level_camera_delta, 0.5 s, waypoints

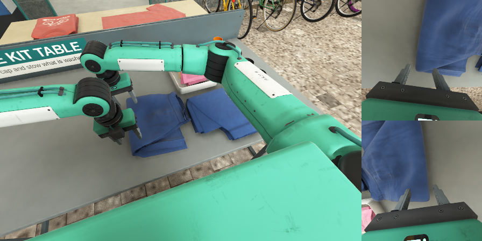R -221 461 415, 13 99 4, -95 13 -27, 60. L -178 461 252, 11 99 3, 96 -12 27, 60. Base. Camera 541, 0 82 58, 100 0 0

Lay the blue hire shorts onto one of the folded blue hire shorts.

R497554500500501500500 L500553504499500499500 B500500500
